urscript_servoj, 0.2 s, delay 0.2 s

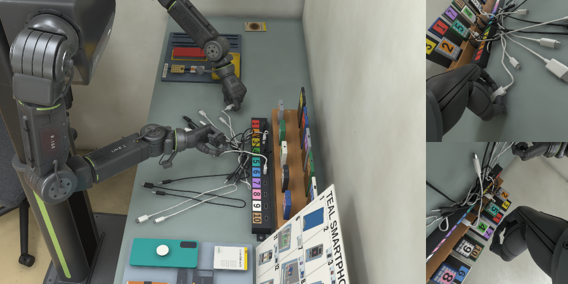R joints -10 14 -46 100 -86 -33 7, 431 -33 115, 91 -39 -14, 39 92 0, 0, tips 14 33 90, 16 42 91, 5 37 57, -8 35 50, -18 33 46. L joints 19 57 -59 88 76 -24 -35, 424 271 1, 2 2 -100, -66 75 0, 4, tips 15 -27 90, 15 -50 92, 6 -37 52, -8 -35 47, -18 -35 43. Torso joints 878. Base. Camera 492 -991 1109, -7 70 -71, 99 11 0
servoj([-0.1661, 0.2513, -0.8106, 1.7472, -1.5016, -0.5796, 0.1302]) # right
rq_move(255) # right
set_thumb([0.014, 0.033, 0.090]) # right
set_index([0.016, 0.042, 0.091]) # right
set_middle([0.005, 0.037, 0.057]) # right
set_ring([-0.008, 0.035, 0.050]) # right
set_little([-0.018, 0.033, 0.046]) # right
servoj([0.3372, 0.9875, -1.0256, 1.5424, 1.3181, -0.4256, -0.6076]) # left
rq_move(243) # left
set_thumb([0.015, -0.027, 0.090]) # left
set_index([0.015, -0.050, 0.092]) # left
set_middle([0.006, -0.037, 0.052]) # left
set_ring([-0.008, -0.035, 0.047]) # left
set_little([-0.018, -0.035, 0.043]) # left
set_torso([0.878])
set_base([0.000, 0.000, 0.0000])

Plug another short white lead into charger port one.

set_thumb([0.014, 0.034, 0.089]) # right
set_index([0.017, 0.040, 0.090]) # right
set_middle([0.005, 0.037, 0.056]) # right
servoj([0.0745, 0.9399, -0.7437, 1.6608, 0.6581, -0.4746, 0.1488]) # left
rq_move(255) # left
set_thumb([0.016, -0.035, 0.087]) # left
set_index([0.017, -0.042, 0.088]) # left
set_middle([0.006, -0.037, 0.053]) # left
set_little([-0.018, -0.034, 0.043]) # left
set_base([0.000, 0.000, -0.0001])
